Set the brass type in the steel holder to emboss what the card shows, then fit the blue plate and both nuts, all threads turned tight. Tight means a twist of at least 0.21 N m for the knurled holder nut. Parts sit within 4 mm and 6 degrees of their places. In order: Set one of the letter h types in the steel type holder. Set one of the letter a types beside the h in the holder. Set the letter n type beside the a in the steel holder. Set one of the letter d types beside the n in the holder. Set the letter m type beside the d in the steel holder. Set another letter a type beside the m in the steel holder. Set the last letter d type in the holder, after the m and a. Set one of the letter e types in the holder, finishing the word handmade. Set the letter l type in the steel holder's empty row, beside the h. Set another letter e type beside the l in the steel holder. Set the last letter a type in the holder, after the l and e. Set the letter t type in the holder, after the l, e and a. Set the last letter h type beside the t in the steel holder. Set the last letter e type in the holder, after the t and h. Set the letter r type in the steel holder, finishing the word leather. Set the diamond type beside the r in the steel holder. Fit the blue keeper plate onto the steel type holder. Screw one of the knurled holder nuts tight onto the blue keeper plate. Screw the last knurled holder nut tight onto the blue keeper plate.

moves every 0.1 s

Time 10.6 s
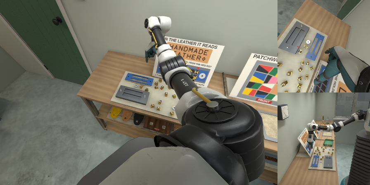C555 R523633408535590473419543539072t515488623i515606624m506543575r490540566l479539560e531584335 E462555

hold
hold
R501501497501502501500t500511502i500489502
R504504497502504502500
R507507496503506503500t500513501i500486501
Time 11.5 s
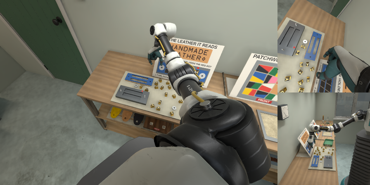C555 R527639407525593475422535552039t515509624i515582625m506543575r490540566l479539560e543591330 E462555

R508511496505509504500t500511500i500488500
R509512495505509504500t500510500i500490500
R509512495505509504500t500509500i500495500
R509512495505509504500t500498500i500499500
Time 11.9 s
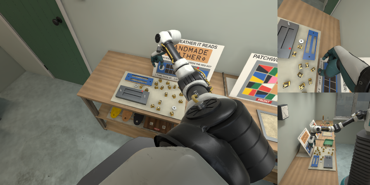C555 R530645406516596478428527564020t515521624i516570625m506543574r490540566l479539560e554595324 E462555

R508511496505509503500t501508498i501489497m500500499r500500498l500500499
R508512496505510503500t500504500i500498500m500501500r500500499
R508512496505510503500t501514497i501489497m500500499r500500499l500500499
R509512495505509503500t499500501i499504502m500500501r500500501l500500501
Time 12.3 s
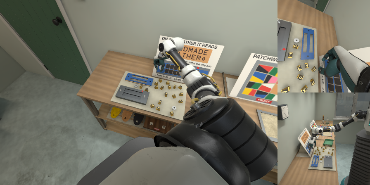C555 R533650405510598482435520573013t516526624i516565624m506543574r490540565l479539559e563597318 E462555

R509511495506509503500t500509498i500492498m500500499r500500499l500500499
R508512495506509503500t499495501i499506501m500500501r500500501l500500501
R508513495506509502500i499505501
R508512496505509502500
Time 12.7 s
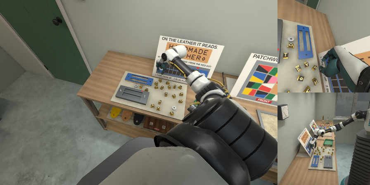C555 R537656404504599490446510583011t515528624i515565625m506543574r490540566l478539560e570598312 E462555

R508512496506509502500
R507512496506509501500
R506511496505508501500
R505508497504507501500
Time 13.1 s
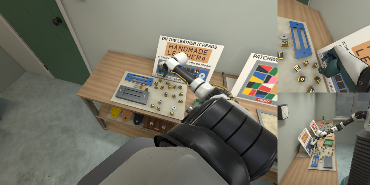C555 R540661403501600497456503590015t515526624i515568626m506543575r490540566l478539560e574600307 E462555

R504505497503505501500
R501503498
R500500499
hold
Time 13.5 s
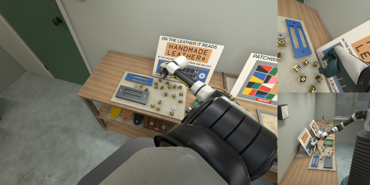C555 R541663403500600500460500592015t515526624i515568626m506543575r490540566l478539560e575601305 E462555

hold
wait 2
R499499500
hold
hold
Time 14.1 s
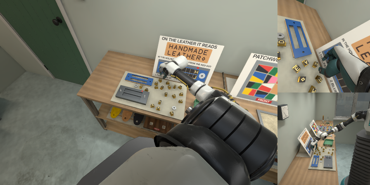C555 R541664403500600500460500592015t515526624i515568626m506543575r490540566l478539560e574601305 E462555

hold
R496505498
R493511497
R493517497
R495517498t500504501i500494500
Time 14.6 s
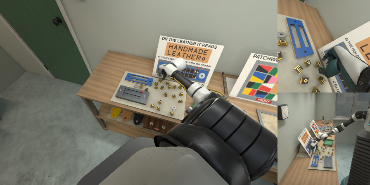C555 R539668403500600500460500592015t515526624i515568626m506543575r490540566l478539560e571604305 E462555

R497515498
R498510499t500505500i500494500
R499505499t500502499i500498499
R500502499t501507498i501493498m500500499r500500499l501500499
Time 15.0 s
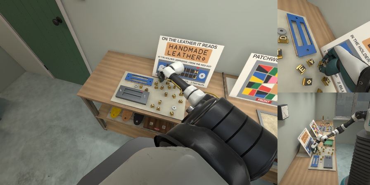C555 R539673402500600500460500592007t515530624i515561626m506543575r490540566l478539560e568607304 E462555

Rt501514496i502487496m500500497r500500497l501500497
Rt502520494i503481493
R499498499m500500497r500500497l501500497
R499497499i503482493m500500497r500500497l501500497
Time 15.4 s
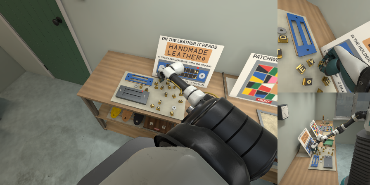C555 R539673402500600500460500592004t515532624i516559625m506543572r490540563l479539557e567607304 E462555

R499493499m500500497r500500497
R499487499m500500497r500500497l500500498
R499481499
R499478498t502517494i503483494m500500497r500501497l500500498
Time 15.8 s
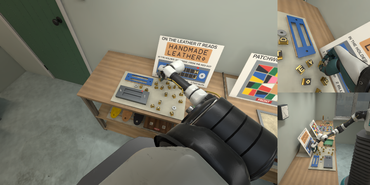C555 R539671402500600500460500592004t515532624i516559625m506544568r490540560l479539554e570605304 E462555

R493477494500503500500i503484494m500500497l500501498
R486479488499507499500m500500497
R478483481498511499500t501515495i502485494m500500497r499501499l500501499
R472487476497514499500m500501498l500501499
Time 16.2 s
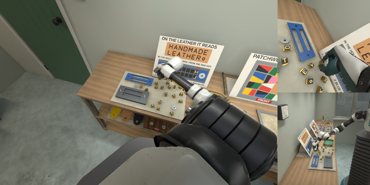C555 R534662398501600499468501595004t515532624i516560625m506544564r490541557l479540552e573604302 E462555

R469491473496516499500
R467494472496517499500t502517495i503483494m500501499r500501499l500501499
R467496473497517500500t502518494i503482493
R467498473497517500500r500501499
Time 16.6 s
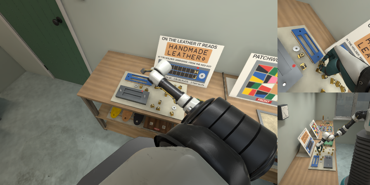C555 R521659387500600494491506599005t515532624i516560625m506545563r490542556l478542551e564614296 E462555

R467499472496517500500r500501499
R467501472496517500500t502517494
R468503473496517500500i503483494
R472505476496515500500
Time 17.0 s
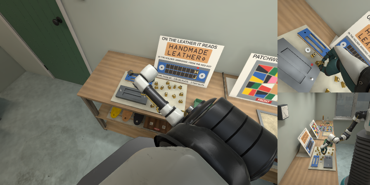C555 R508660376498599490516511598005t515532624i516560625m506545563r490543556l478542551e546624288 E462555

R477507480497512500500
R483508485498508500500t502516495i503484494
R491505491499504500500t502515495
Rt501514496i502485495
